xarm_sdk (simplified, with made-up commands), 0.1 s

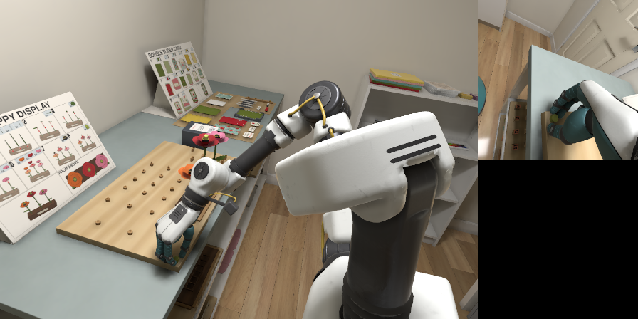R 445 -185 36, 0 0 -100, 37 93 -1, 15, tips 15 30 125, 24 60 125, 7 60 125, -10 40 66, -21 39 60. Base. Camera 149 252 618, 31 -82 -49, -91 -41 11
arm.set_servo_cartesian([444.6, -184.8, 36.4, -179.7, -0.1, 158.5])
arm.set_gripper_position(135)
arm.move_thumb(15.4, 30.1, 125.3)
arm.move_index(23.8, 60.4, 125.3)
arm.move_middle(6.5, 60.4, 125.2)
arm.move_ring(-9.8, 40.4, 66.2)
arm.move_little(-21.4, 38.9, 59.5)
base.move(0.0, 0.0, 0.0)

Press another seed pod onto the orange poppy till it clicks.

arm.set_servo_cartesian([444.2, -184.6, 34.4, -179.9, 0.0, 158.6])
arm.set_gripper_position(62)
arm.move_thumb(15.4, 37.4, 123.4)
arm.move_index(23.8, 58.4, 125.4)
arm.move_middle(6.5, 58.7, 125.2)
arm.move_ring(-9.9, 40.4, 66.4)
arm.move_little(-21.1, 39.0, 59.6)
base.move(0.1, 0.1, 0.0)
